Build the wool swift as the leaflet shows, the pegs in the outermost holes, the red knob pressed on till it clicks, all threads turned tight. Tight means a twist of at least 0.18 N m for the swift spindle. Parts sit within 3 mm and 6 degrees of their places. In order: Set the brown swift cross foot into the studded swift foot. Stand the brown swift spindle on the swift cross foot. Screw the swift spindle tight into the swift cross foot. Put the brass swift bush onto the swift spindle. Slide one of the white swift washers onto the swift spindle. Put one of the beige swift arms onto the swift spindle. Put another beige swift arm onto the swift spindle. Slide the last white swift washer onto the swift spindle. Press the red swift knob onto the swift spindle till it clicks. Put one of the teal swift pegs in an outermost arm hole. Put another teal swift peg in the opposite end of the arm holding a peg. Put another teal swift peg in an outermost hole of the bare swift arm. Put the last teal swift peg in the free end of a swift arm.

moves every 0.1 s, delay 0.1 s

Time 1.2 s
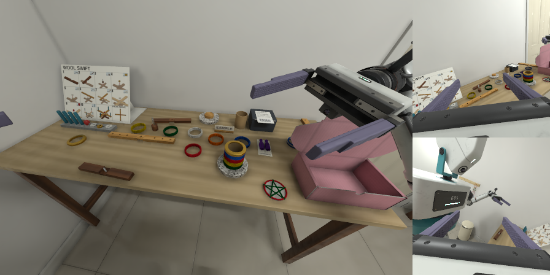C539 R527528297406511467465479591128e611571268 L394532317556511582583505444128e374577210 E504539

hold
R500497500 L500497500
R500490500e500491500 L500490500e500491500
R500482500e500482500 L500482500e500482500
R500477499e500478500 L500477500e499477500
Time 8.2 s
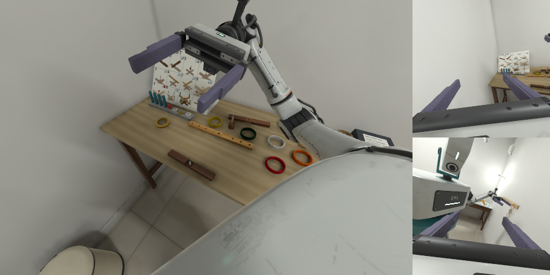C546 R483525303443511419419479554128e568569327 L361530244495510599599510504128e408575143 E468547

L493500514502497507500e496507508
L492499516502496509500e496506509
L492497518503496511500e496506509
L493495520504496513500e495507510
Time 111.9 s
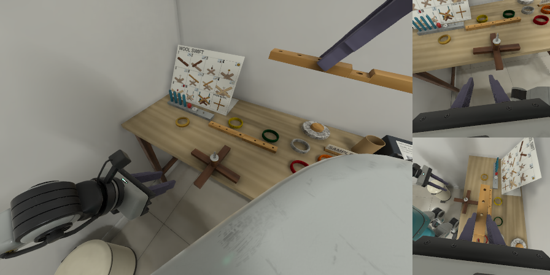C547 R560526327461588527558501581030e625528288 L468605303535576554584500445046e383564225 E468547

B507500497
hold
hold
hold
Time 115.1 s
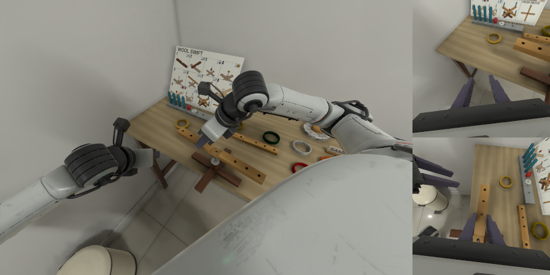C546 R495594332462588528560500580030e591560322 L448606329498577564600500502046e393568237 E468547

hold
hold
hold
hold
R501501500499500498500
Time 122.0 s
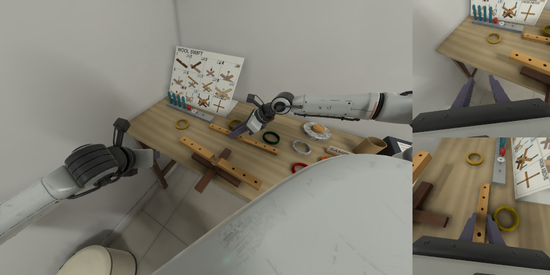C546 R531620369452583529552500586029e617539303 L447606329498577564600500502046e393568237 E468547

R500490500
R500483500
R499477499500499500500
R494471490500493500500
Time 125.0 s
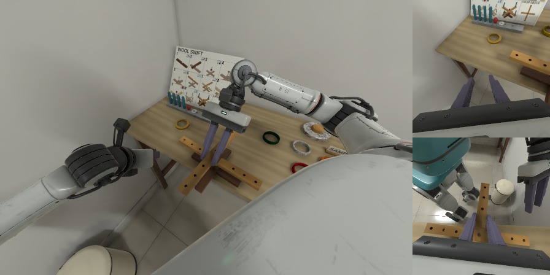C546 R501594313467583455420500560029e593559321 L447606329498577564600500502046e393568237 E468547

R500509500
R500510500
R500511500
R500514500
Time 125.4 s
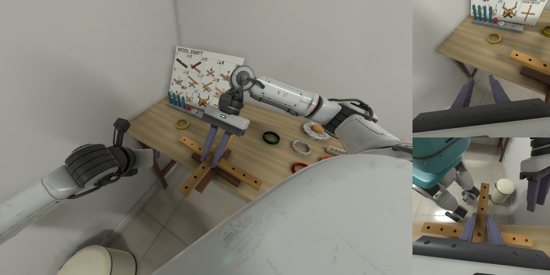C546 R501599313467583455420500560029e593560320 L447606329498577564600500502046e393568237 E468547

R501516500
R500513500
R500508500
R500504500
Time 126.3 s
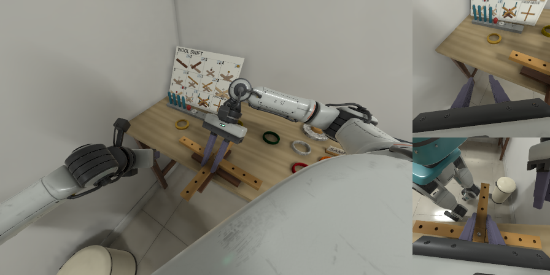C546 R501605313467583455420500560029e594562319 L447606329498577564600500502046e393568237 E468547

R500501500500499500513
hold
hold
hold
hold
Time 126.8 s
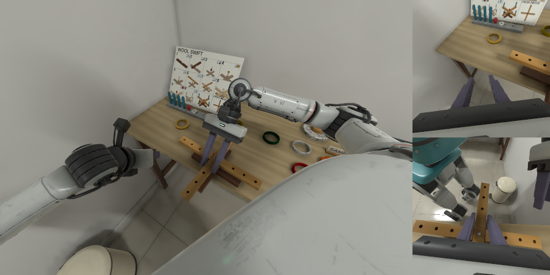C546 R501605313467583455420500560042e594562319 L448606329498577564600500502046e393568237 E468547

L500500500
R501498501
R502495502
R503492505
R505489507
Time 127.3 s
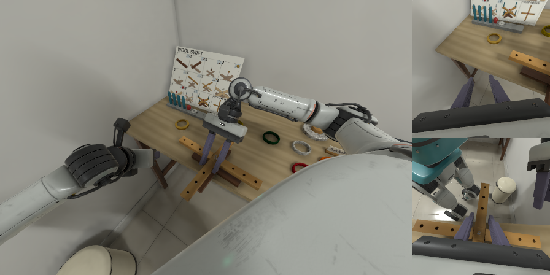C546 R502604314467583455420500559042e594561320 L447606329498577564600500502046e393568237 E468547

R506485508
R507481510
R506479516500504500500
R501478525499510500500
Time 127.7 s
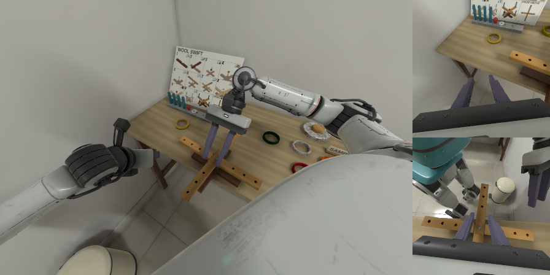C546 R505597318467583455420500560042e595558320 L448606329498577564600500502046e393568237 E468547

R495482536499517501500
R490491545499524501500
R488499552499529501500
R487504554499530502500
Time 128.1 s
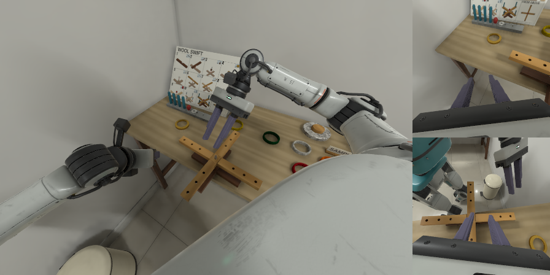C546 R502591335454582466441501581042e595556321 L448606329498577564600500502046e393568237 E468547

R486508554500530502500
R486510554500531502500
R486512554500531502500
R487513554501531501500
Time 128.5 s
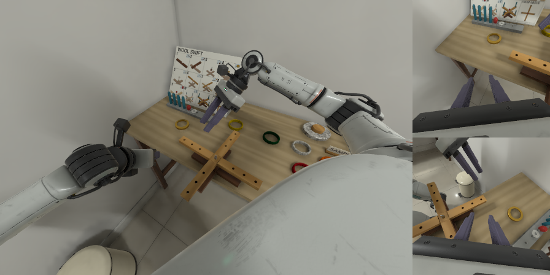C546 R497594359441580489483501599042e593558321 L447606329498577564600500502046e393568237 E468547

R487513554501531501500
R487513553501531502500
R489515553502531502500
R489515553502531502500
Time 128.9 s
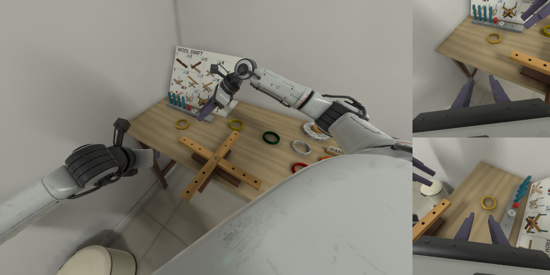C546 R491600382441579517529501596042e587561324 L447606329498577564600500502046e393568237 E468547

R490514550502529501500
R491513546502527501500
R493510536502522501500
R495507524502514501500
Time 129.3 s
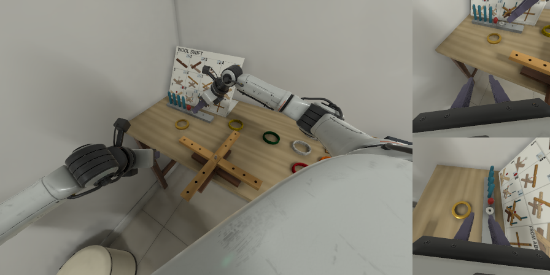C546 R488606403452577541565501576042e576564327 L448606329498577564600500502046e393568237 E468547

R497504513501508500500
R498502507501504500500
R499501503501502500500
hold
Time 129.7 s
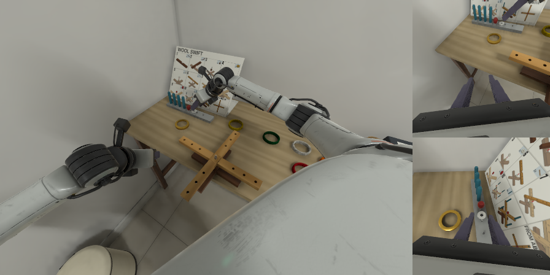C546 R487607409456577547573500568042e572565328 L448606329498577564600500502046e393568237 E468547

R500500500
hold
hold
hold
R497506504
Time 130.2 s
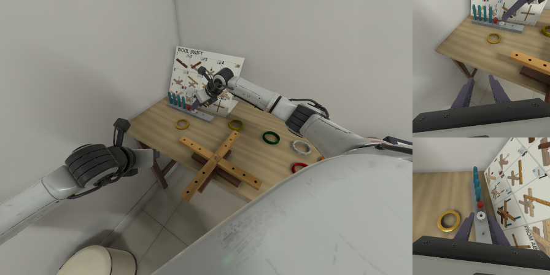C546 R487607409456577547574500568042e572565328 L448606329498577564600500502046e393568237 E468547

R494512508
R492515509
R492514509
R493512508
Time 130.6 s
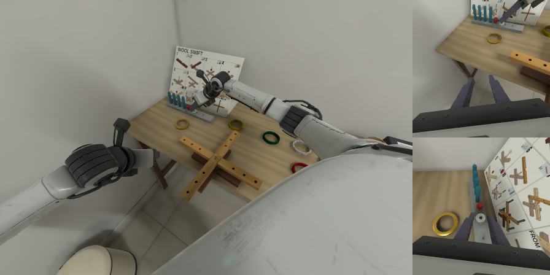C546 R484613413456577547573500568042e567566329 L447606329498577564600500502046e393568237 E468547

R494509506
R497506503
R499503501
R500501501
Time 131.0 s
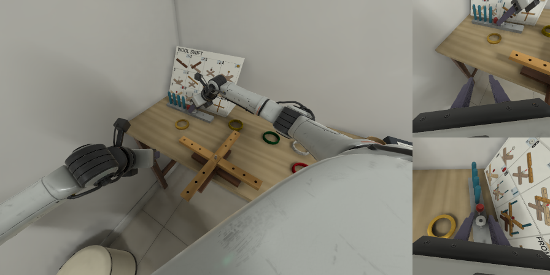C546 R482616414456577547573500568042e564567329 L447606329498577564600500502046e393568237 E468547

hold
hold
R500500500500500500484
hold
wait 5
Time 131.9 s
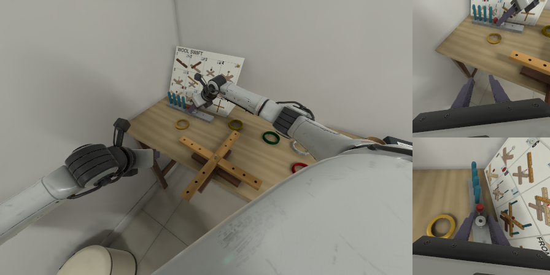C546 R482616415456577547573500568031e564567329 L448606329498577564600500502046e393568237 E468547

hold
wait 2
R500497500
R500493500
R500488500
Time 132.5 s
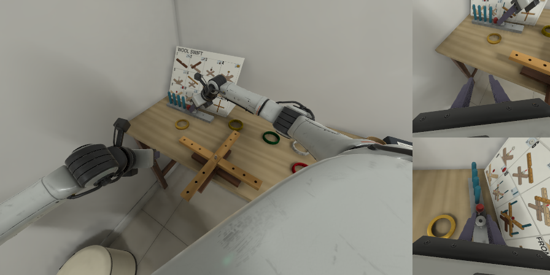C546 R482615415456577547573500568030e564567329 L447606329498577564600500502046e393568237 E468547

R501483498500499500500
R504480485500495500500
R507479470500490500500
R511481458499486500500
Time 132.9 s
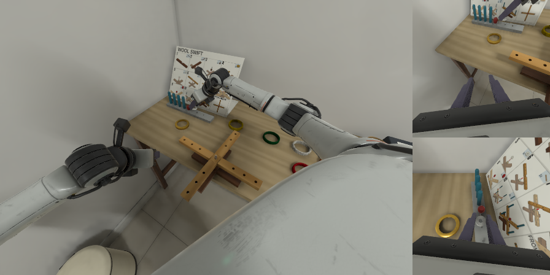C546 R484606408453576544568499573030e571564328 L448606329499577564600500502046e393568237 E468547

R512483451499484500500
R513486447499483500500
R513488446499482500500
R513489446499481500500
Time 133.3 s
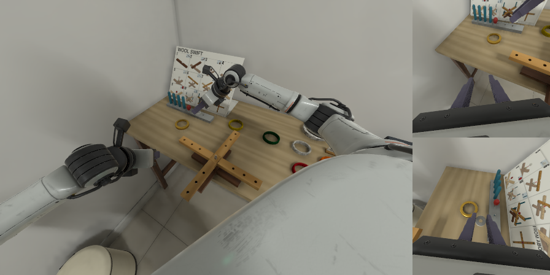C546 R489600386444576532549499587030e588561323 L447606329499577564600500502046e393568237 E468547

R514491446499482500500
R514492446499482500500
R514492445499481500500
R514493445499481500500
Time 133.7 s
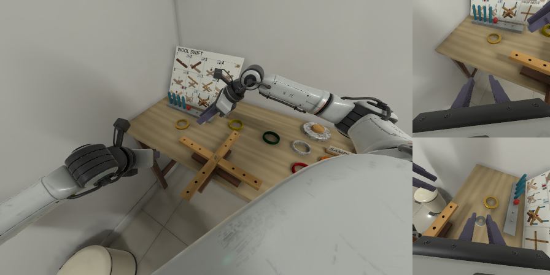C546 R495596362438577516524499597030e602555316 L447606329499577564600500502046e393568237 E468547

R515494446499482500500
R515496445499482500500
R515497445499482500500
R514499449499483500500
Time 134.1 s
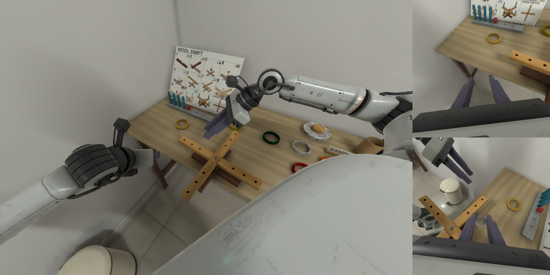C546 R502594339436577499497499600030e613545308 L447606329499577564600500502046e393568237 E468547

R513500454499484500500
R510501466499488500500
R506502479499493500500
R503502489499496500500
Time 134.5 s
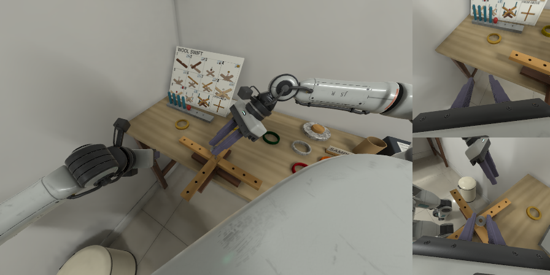C546 R506594324437577487480500598030e617537303 L447606329498577564600500502046e393568237 E468547

R502501495500498500500
hold
R500500499
hold
hold
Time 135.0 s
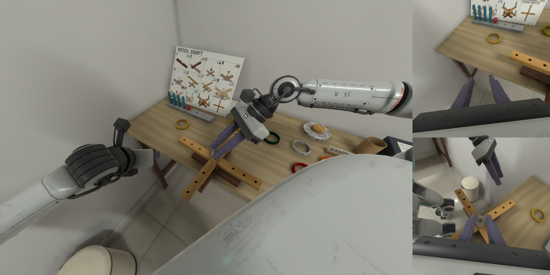C546 R506594322438577486478500598030e617537302 L448606329498577564600500502046e393568237 E468547

hold
R500502500500500501500
R500504500
R500507500
R500509500
R500510500
